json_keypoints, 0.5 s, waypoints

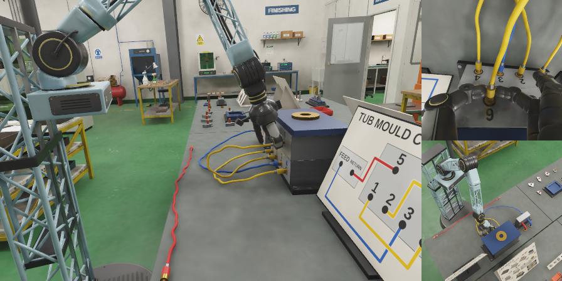R 730 -186 145, 36 -2 -93, 19 98 5, 15, tips 0 -21 158, 30 94 177, 0 17 161, -30 94 177. Camera 259 -1000 457, 26 92 -30, 96 -29 -5
{"arm": {"points": [687.0, -183.9, 256.7, 727.1, -203.1, 143.9, 733.6, -169.0, 145.8], "thumb": [0.0, -21.5, 157.7], "index": [30.3, 94.2, 176.6], "middle": [0.0, 16.7, 160.6], "ring": [-30.3, 94.3, 176.7]}}

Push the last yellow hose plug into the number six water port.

{"arm": {"points": [661.2, -174.7, 246.2, 712.5, -200.1, 138.9, 721.2, -161.6, 141.2], "thumb": [0.0, -21.2, 157.6], "index": [30.3, 123.2, 158.6], "middle": [0.0, 20.7, 159.6], "ring": [-30.3, 122.3, 158.7]}}
